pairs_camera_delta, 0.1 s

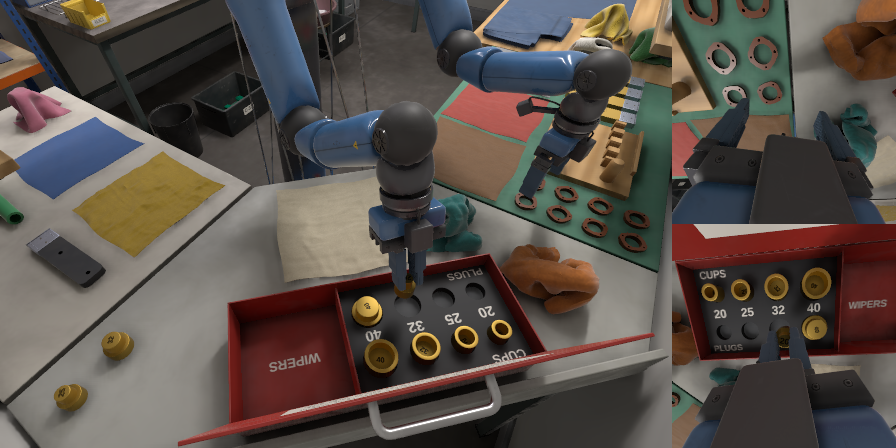R 109 80 549, 12 85 52, -95 25 -19, 18. L 426 -95 743, 2 64 77, -77 50 -40, 94. Base. Camera 625, -2 -64 -77

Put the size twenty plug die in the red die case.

R: position x=+49 y=-9 z=+6 rotation rx=-0.4 ry=-2.3 rz=-3.3 grip=-17 | L: position x=+0 y=+0 z=+0 | base forward=+0 left=+0 turn_left=+0.0
